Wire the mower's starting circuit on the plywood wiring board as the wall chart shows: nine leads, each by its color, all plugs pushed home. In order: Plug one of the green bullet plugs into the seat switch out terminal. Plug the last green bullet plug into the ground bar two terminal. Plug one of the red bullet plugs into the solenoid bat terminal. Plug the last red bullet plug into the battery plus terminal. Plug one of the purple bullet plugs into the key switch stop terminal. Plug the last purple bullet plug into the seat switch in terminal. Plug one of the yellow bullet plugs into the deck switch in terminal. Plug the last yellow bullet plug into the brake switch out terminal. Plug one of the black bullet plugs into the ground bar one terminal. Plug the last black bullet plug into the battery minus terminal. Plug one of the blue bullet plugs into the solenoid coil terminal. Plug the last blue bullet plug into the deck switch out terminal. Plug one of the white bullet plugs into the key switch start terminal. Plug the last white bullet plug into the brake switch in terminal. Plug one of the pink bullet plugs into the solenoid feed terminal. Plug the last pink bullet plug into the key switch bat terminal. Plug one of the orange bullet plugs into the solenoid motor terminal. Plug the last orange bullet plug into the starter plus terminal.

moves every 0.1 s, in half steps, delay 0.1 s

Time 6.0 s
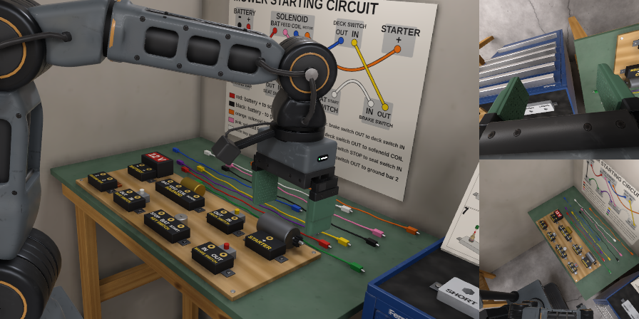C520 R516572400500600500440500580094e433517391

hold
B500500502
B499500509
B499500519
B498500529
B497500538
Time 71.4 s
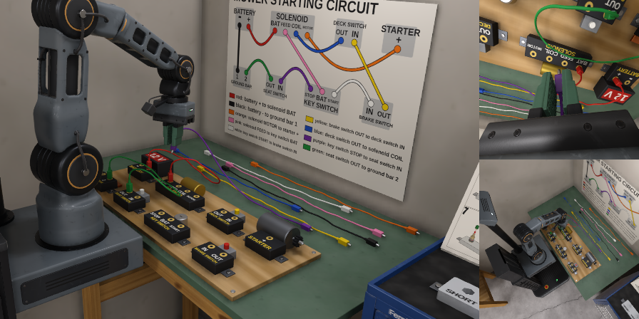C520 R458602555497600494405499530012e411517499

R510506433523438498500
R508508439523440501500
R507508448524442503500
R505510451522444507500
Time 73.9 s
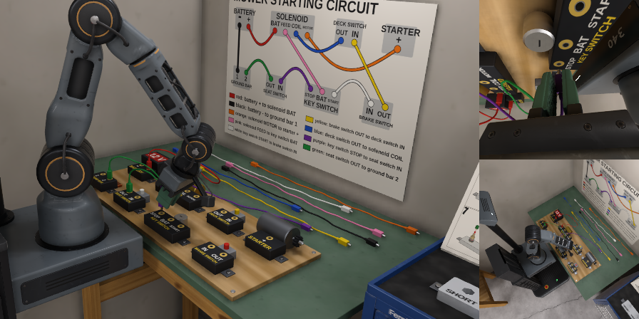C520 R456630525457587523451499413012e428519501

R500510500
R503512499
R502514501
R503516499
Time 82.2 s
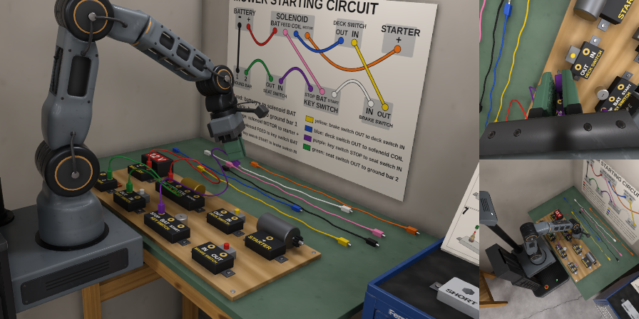C520 R497603540528596492475499403012e420517503

R361496527506466549500
R368506527501462553500
R377518525497460557500
R391526522494460558500
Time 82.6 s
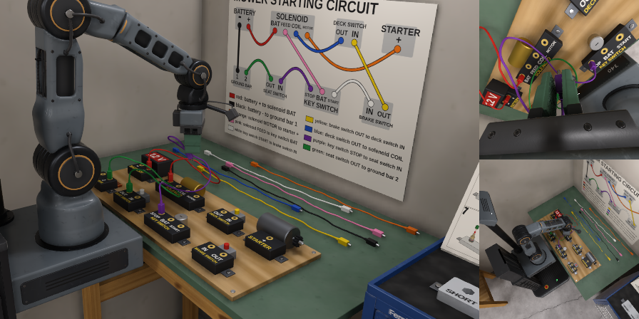C520 R468602545496600499502499400012e411517498

R404530519491462554500
R422530514491468544500
R441530510490476534500
R465528506493486522500
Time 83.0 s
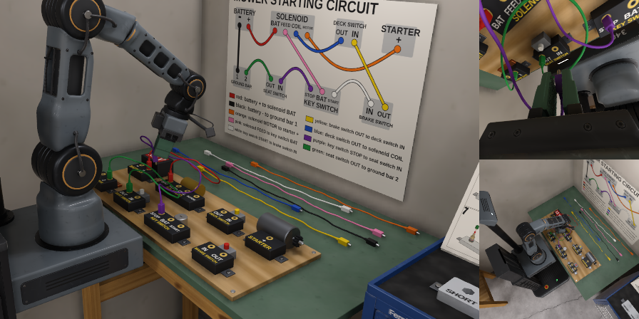C520 R448608549462592488529499404012e417517504

R484526502496494509500
R496516500
hold
hold
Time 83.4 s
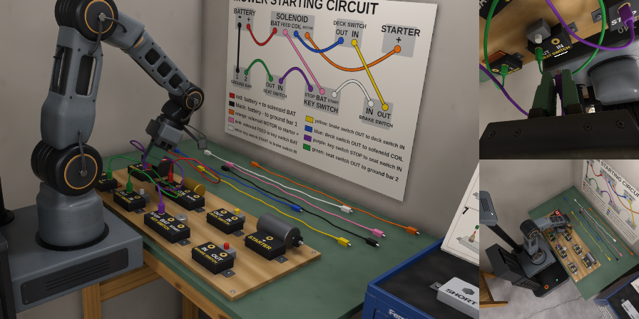C520 R443613550454587482535500406012e421518509

R496516500
R487534499
R479556496
R474568493
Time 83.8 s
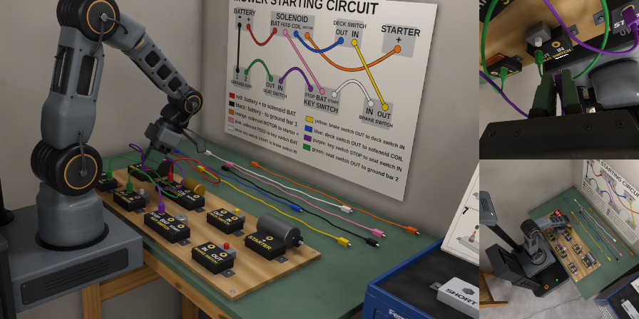C520 R442618550454587482535499406012e423519512

R480562494
R488544497
R496524500
R498514499502498501500
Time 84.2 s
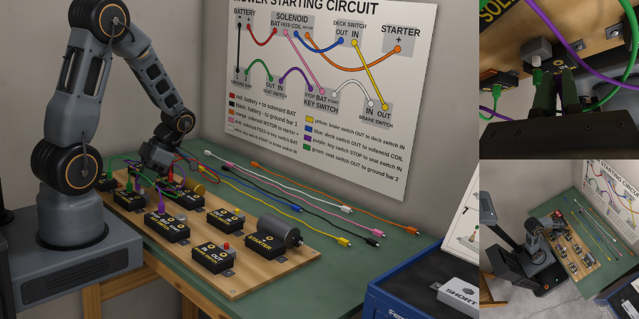C520 R438629549454587482535499406012e426521516

R500512500
R500512500500500500500
R500514500
R500516500
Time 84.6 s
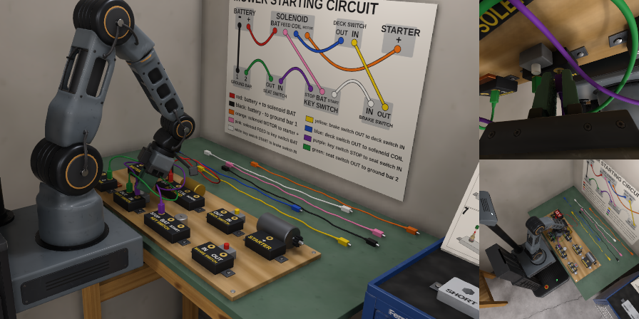C520 R438632549454587482536500407012e428522518

R502518501
R500520500
hold
R500512500
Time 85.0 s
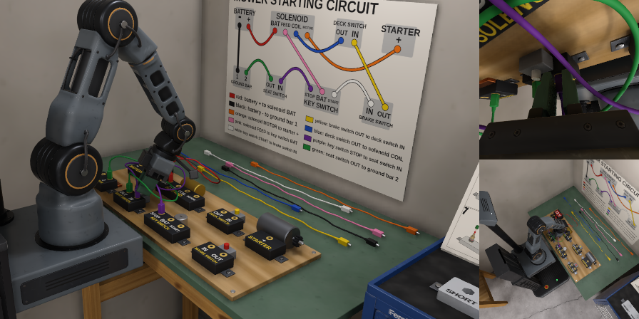C520 R438633549453586482536500407012e429523519

hold
hold
R500508500
R500504500502500497510
R500504500502500497506
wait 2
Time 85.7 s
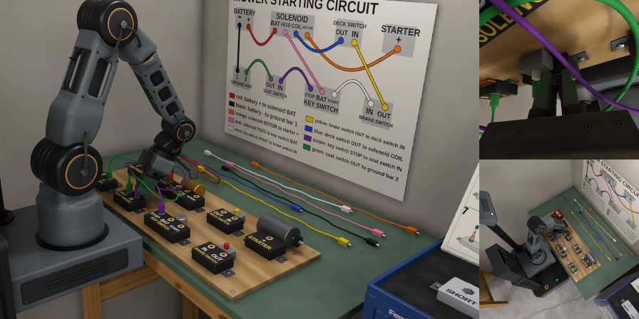C520 R438633549453587482536500407012e429523519

hold
hold
R500496500
R503488502
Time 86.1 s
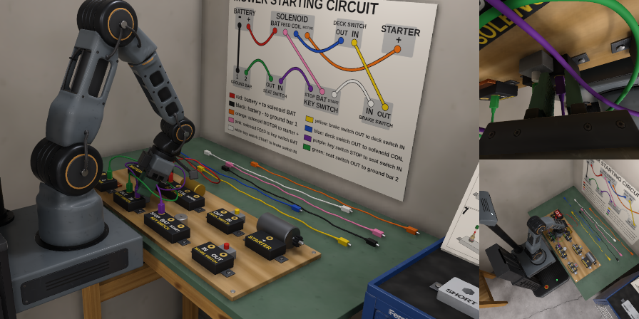C520 R438634549454587483536500407018e429523519

R508476503
R511456505
R514436504
R523416501502506494500
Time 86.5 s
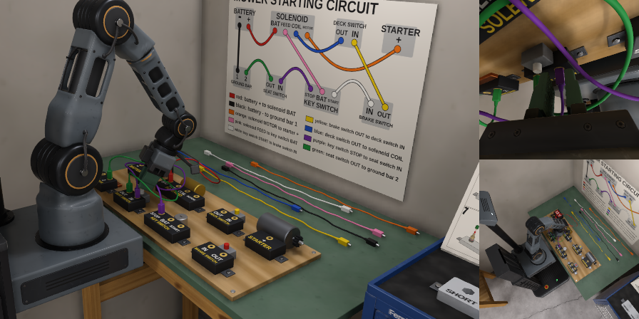C520 R439629549454587483536500407018e427521516

R538408493504514483504
R566418486509526468500
R594438480510534454500
R618452476509540446500
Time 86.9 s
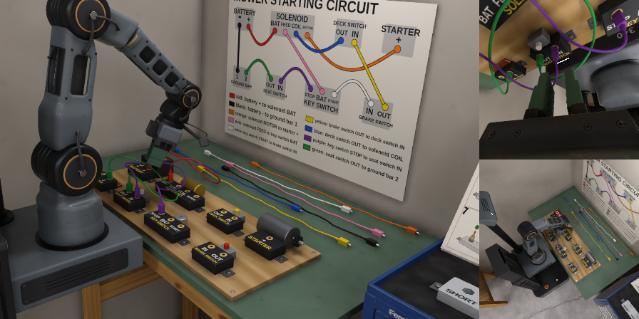C520 R450610548468594492523500403022e414517501

R627462472506542447500
R634476469502538449500
R638490470498534451500
R641502469495532456500
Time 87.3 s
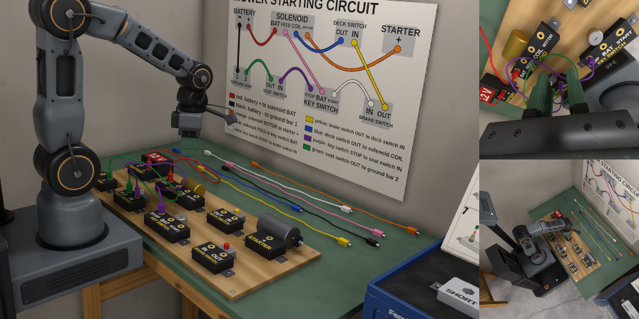C520 R473603543499600500497500400022e412517498

R638506470494530461500
R638510470492528461500
R635510471490528460500
R638510470488530459500
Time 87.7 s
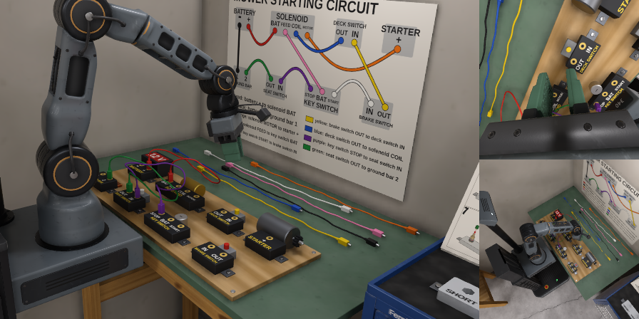C520 R502604536527596493475500403022e423518503

R635512471485532460500
R631516470478534457500
R627522472473538454500
R615528476469540452500
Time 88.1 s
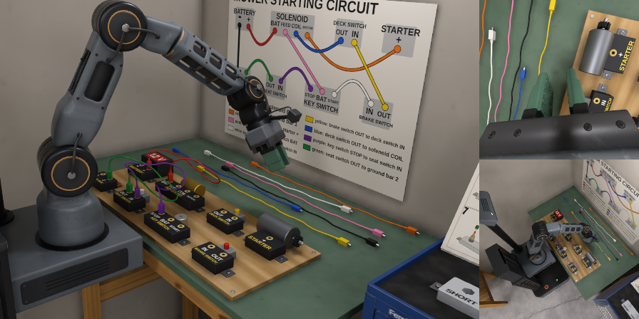C520 R534606529551580469450499413022e445527513

R604538479468540453500
R582562484472532463500
R560586488477524473500
R530594493485514486500
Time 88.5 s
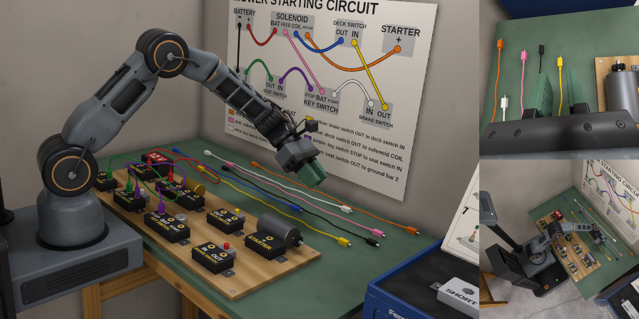C520 R553616524559555440429500430022e463545523

R510586499493504493500
R500564500
R500540500
R500520500
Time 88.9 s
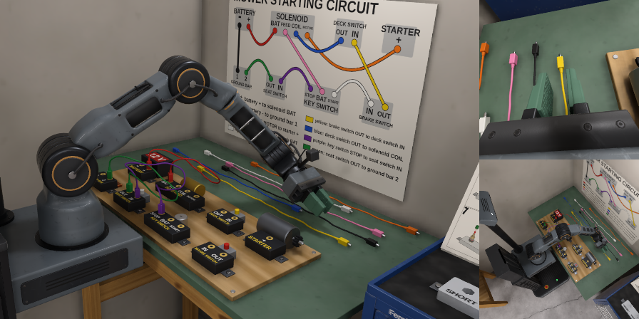C520 R556630524559548435426500433022e469553526

hold
hold
R505502496
R510506488500502500500
